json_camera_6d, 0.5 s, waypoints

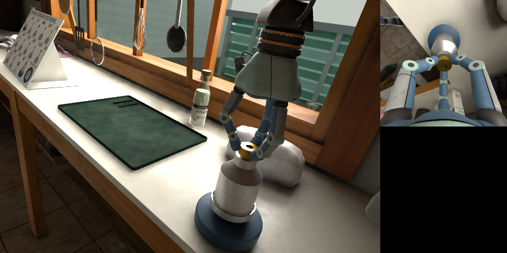R 98 32 394, -16 90 41, 97 22 -12, 26, tips 0 -20 147, 19 11 147, -18 11 147. Base. Camera 351, 16 -90 -41
{"arm": {"position": [0.098, 0.032, 0.394], "rotation": [0.196, -0.378, 0.905, 0.968, 0.224, -0.116], "gripper": 0.026, "thumb": [0.000, -0.020, 0.147], "index": [0.019, 0.011, 0.147], "middle": [-0.018, 0.011, 0.147]}, "base": [0.000, 0.000, 0.000]}

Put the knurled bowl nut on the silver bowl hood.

{"arm": {"position": [0.100, 0.032, 0.396], "rotation": [0.930, -0.002, 0.367, 0.330, 0.438, -0.836], "gripper": 0.011, "thumb": [0.001, -0.007, 0.141], "index": [0.004, 0.003, 0.139], "middle": [-0.006, 0.001, 0.140]}, "base": [0.000, 0.000, 0.000]}
